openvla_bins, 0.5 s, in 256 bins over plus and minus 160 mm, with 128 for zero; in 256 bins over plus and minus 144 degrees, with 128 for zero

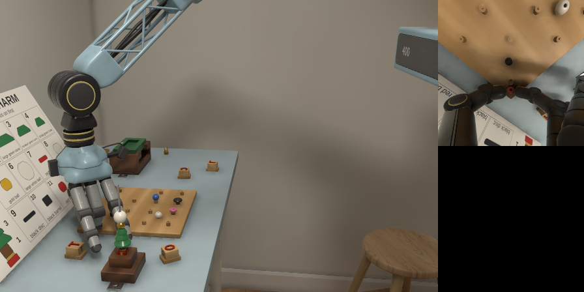R -275 162 934, 2 96 29, 58 23 -78, 14, tips 0 -20 157, 30 125 157, 0 17 160, -30 121 160. Base. Camera 1261, 0 -95 -31

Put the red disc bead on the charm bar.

128 128 128 128 128 128 12 128 128 127 128 125 131 128 126 128 128 126 130 128 128 128
